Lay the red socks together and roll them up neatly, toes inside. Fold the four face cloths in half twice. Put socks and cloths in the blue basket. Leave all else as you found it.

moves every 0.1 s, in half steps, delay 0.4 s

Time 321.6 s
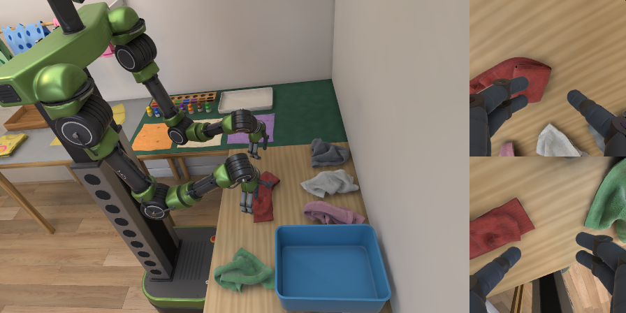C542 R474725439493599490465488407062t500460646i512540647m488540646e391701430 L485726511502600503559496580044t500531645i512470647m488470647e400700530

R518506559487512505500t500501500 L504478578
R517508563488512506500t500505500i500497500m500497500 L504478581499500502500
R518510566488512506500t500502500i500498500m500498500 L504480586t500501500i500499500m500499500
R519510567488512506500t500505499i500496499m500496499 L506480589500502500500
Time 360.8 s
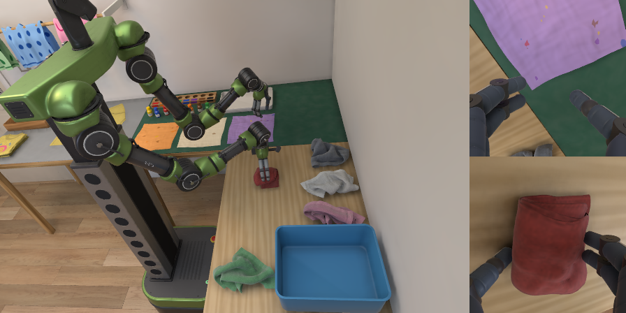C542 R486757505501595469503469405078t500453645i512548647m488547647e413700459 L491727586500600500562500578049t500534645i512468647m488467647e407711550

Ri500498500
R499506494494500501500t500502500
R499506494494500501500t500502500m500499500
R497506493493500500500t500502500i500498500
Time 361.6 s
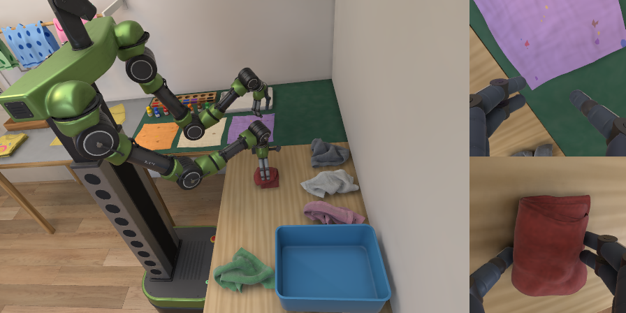C542 R486757506501594466503466406072t500456645i512545647m488544647e414700460 L491727586500600500562500578049t500534645i512468647m488467647e407711550

Rt500502501i500498500
R497506493496500499500t500503500i500498500m500498500
Rm500498500
Ri500498500
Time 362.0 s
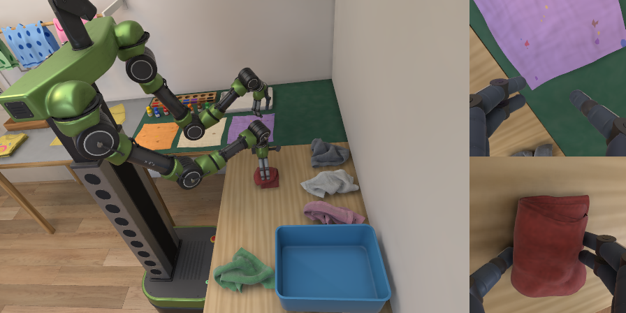C542 R486757506501594465503465407069t500457645i512543647m488543647e414699460 L491727586500600500562500578049t500534645i512468647m488467647e407711550

Rt500502500i500498500m500498500
Ri500498500m500498500
R496504495t500502501i500498500m500498500
Rt500502501i500498500m500498500
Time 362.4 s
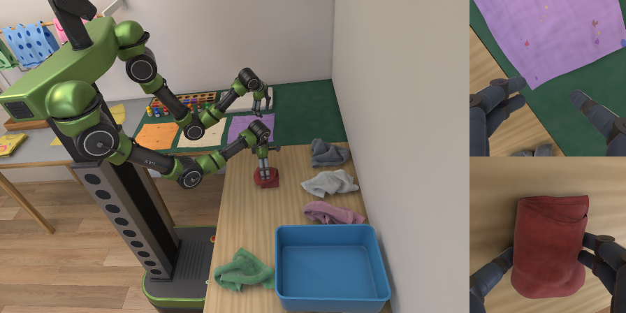C542 R486757506501593464502464407064t500460645i512541647m488541647e414699461 L491727586500600500562500578049t500534645i512468647m488467647e407711550

Ri500498500m500498500
Rt500502500i500498500
R495502504502498501500t500502500i500497500m500498500
R492500511506496502500
R492498519509496501500t500502500i500497500m500498500
R491494523510496500500m500497500
R490492525512496501500t500502500
R487492525512496501500i500498500
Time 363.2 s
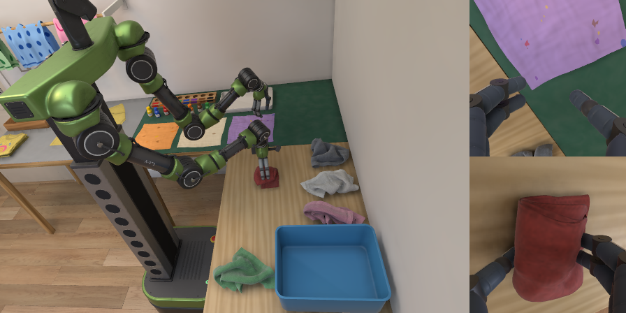C542 R486757506501593464503464407057t500464645i512538647m488537647e414699461 L491727586500600500562500578049t500534645i512468647m488467647e407711550

R486494527512496501500t500502500i500497500m500498500
R486494527513496499500
R485494529513494499500t500502500m500498500
R485494529513494499500t500502500i500498500
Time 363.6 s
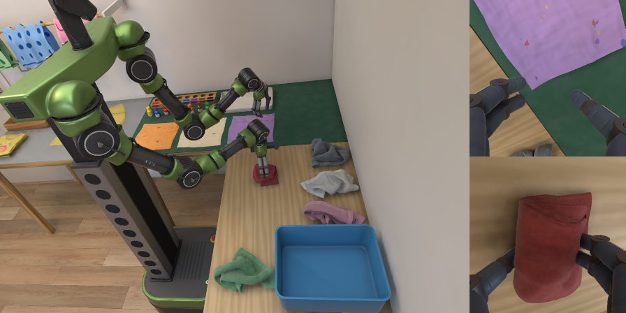C542 R484757510501595470506470405054t500465645i512537647m488535647e413699461 L491727586500600500562500578049t500534645i512468647m488467647e407711550

R485492531516494501500t500502500i500498500m500498500
R483492532521494505500t500502500i500497500
R480492535524494504500t500502500m500498500
R477492537527494504500t500502500m500498500
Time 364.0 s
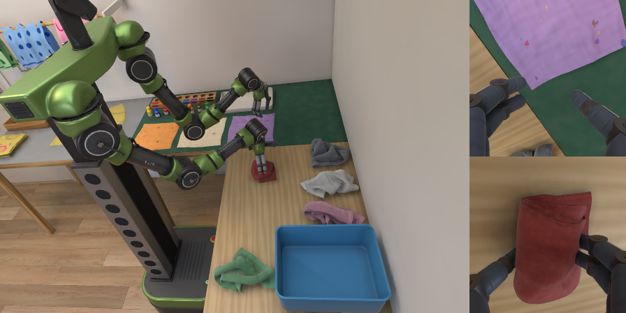C542 R482756516502597477508477403051t500466645i512535647m488534647e412700461 L491727586500600500562500578049t500534645i512468647m488467647e406711550

R475492539527492504500i500498499m500497499
R473492539527492504500t500502499i500497499
R471492541527492504500t500502500
R471494541527492504500
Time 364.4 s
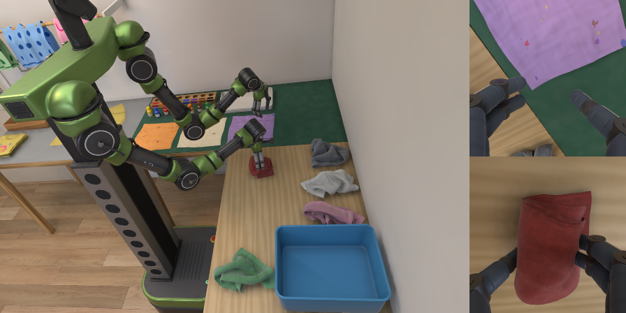C542 R479755523501600491513491401047t500468645i512533647m488532647e410701460 L491727586500600500562500578049t500534645i512468647m488467647e406711550

R474494538525492506500m500499500
R475494536525492506500t500501500
R476494532525494506500i500498500m500498500
R476496527527494504500t500502500
